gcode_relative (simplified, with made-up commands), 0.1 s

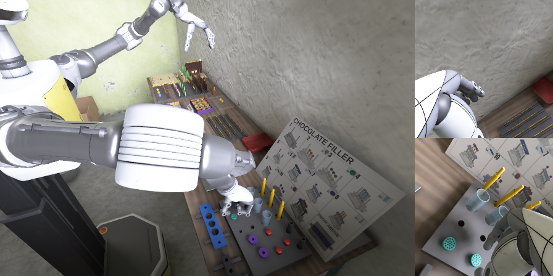R 571 -333 54, -24 -9 -97, 97 -10 -24, 18, tips 16 27 122, 18 75 124, 6 47 80, -11 43 71. L 656 250 472, 0 0 -100, -100 0 0, 104, tips 9 10 133, 25 -112 135, 6 -113 135, -11 -113 131. Base. Camera 371 -698 697, 24 76 -60, 94 -33 -4

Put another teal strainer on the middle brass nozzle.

T1 G91 G1 X-0.2 Y-0.1 Z-2.0
